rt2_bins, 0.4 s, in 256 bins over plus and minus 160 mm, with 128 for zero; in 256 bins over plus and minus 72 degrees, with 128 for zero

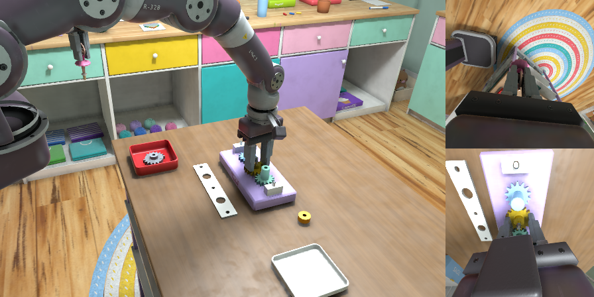R 559 -302 55, -1 0 -100, 93 -38 -1, 36. L 493 262 212, 0 0 -100, 100 0 0, 14. Base. Camera -119 -693 594, 68 50 -54, 61 -80 3

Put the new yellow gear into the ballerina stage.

0 128 128 136 128 128 128 158 128 128 128 128 128 128 232 128 128 128
